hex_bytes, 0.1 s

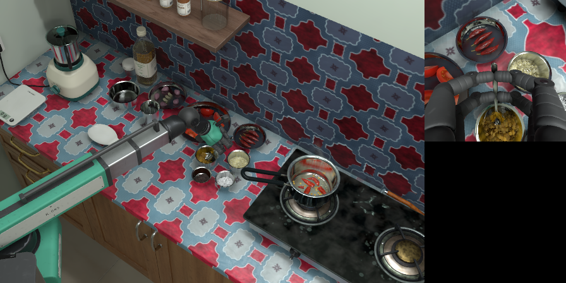R 50 1616 1308, 53 82 21, 36 1 -93, 0, tips 18 -8 129, 18 6 129, -18 9 130, -18 -8 131. Camera 2481, 0 78 63, 100 0 0

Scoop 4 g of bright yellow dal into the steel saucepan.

7DE7FF7E7800800800FFB800800800800800800800800800800800800
